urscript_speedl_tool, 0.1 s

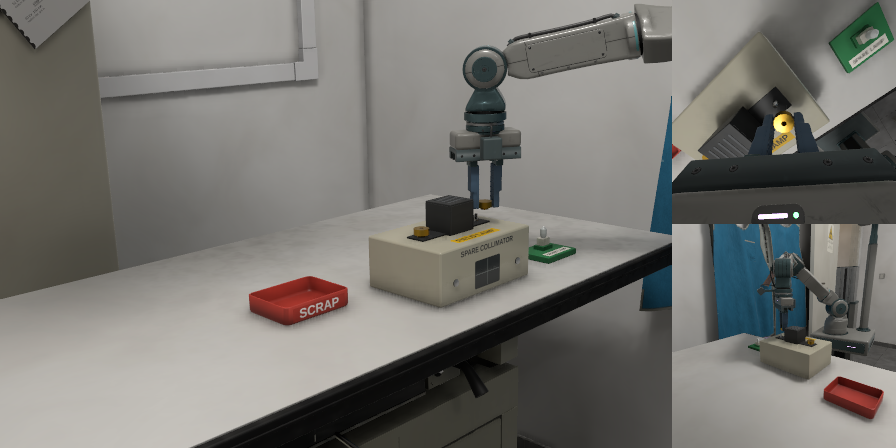R 243 297 1330, 0 100 1, 99 0 12, 24. Camera 431, -1 24 97, 100 4 0

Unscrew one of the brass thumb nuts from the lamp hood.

speedl(in_tool([-0.069, 0.042, 0.052, 0.00, 0.00, 0.00]), a=5)
rq_move(220)
